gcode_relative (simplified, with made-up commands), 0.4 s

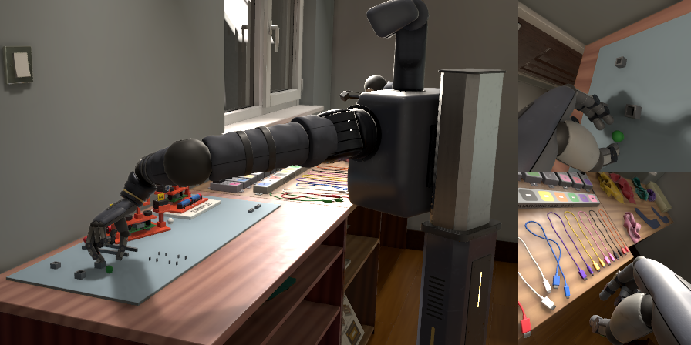R 572 -498 211, -4 -8 -100, 81 -59 1, 13, tips 15 27 124, 15 66 126, 7 44 74, -10 40 66, -22 39 60. L 458 559 47, -19 7 -98, -36 -93 0, 26, tips 15 -26 124, 24 -67 126, 6 -67 125, -10 -40 66, -21 -39 60. Base. Camera -817 1217 551, 73 -65 -21, -66 -75 2

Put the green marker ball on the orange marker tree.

T1 G91 G1 X0.0 Y0.0 Z0.0 A0.0 B0.0 C0.0 S12.0
T2 G91 G1 X-1.7 Y2.0 Z-1.9 A0.1 B0.1 C0.5 S26.4
